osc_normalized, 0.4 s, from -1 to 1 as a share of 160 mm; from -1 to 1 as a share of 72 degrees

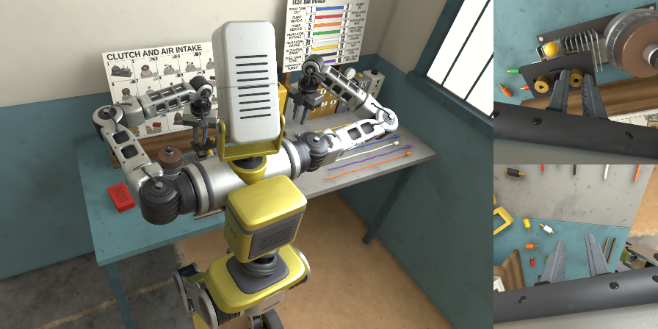R 284 -374 977, 0 0 -100, -97 -26 0, 27. L 381 -26 911, 0 0 -100, 51 86 0, 18. Base. Camera -481 362 1696, 60 -42 -68, -49 -87 10

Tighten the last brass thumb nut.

[0.000, 0.000, 0.000, 0.000, 0.000, 0.000, 0.52, -0.005, 0.001, -0.001, 0.001, 0.007, -0.688, 1.00, 0.000, 0.000, 0.000]
